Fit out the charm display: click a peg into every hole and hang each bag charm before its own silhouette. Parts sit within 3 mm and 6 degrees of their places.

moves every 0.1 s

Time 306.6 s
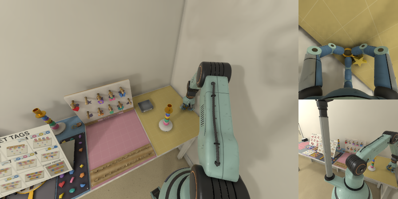C547 R580692401505600502424503565020t500481632i515508632m484509632e563567342 E475547

Rm506497497
Ri496498498
R500499500
R500493500
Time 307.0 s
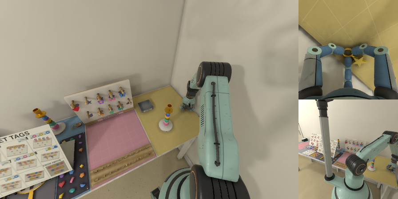C547 R580692401505600501424503565020t500481632i515509632m484509632e563567342 E475547

R500486500
R500478500t500503498m505497497
R499473500500501500500i497498498
R492475498501505500500
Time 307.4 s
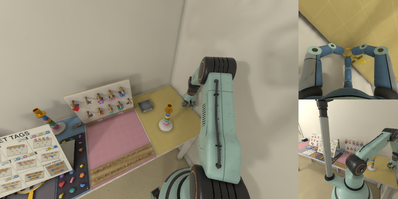C547 R580682401505600502425502566020t500481632i515509632m484509632e562561339 E475547

R482477495502510500500i497498499
R467474494503518502500
R455472493503524504500
R448472491501527505500i497497498m504498498
